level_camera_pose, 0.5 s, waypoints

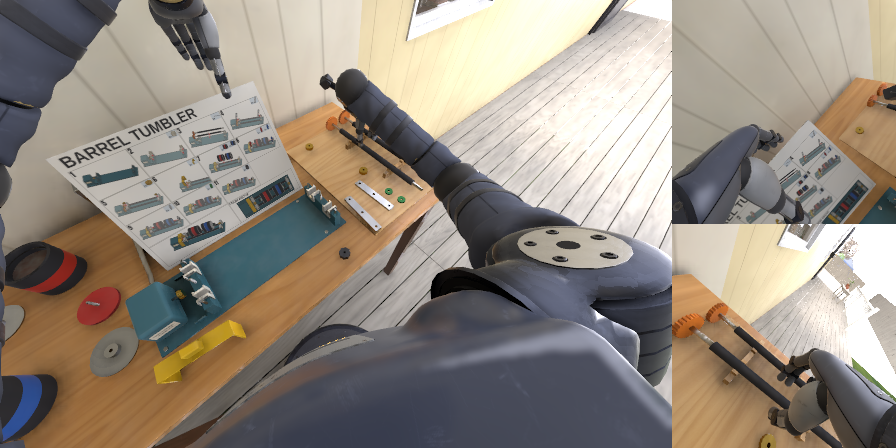R 96 457 592, 0 100 0, 70 0 72, 38, tips 15 20 125, 24 73 126, 6 74 126, -10 40 66, -22 39 60. L -215 208 449, 0 100 0, 43 0 -90, 96, tips 15 12 123, 21 -106 124, 4 -106 125, -13 -107 122, -28 -104 102. Base. Camera 1387, 0 85 52, 100 0 0
R524614398500600500570500572038t500500500i500500500m500500500r500500500l500500500 L446552362500600500543500410096t500500500i500500500m500500500r500500500l500500500 B500500500

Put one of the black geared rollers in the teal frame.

R526616401500600500576500565038l501500499
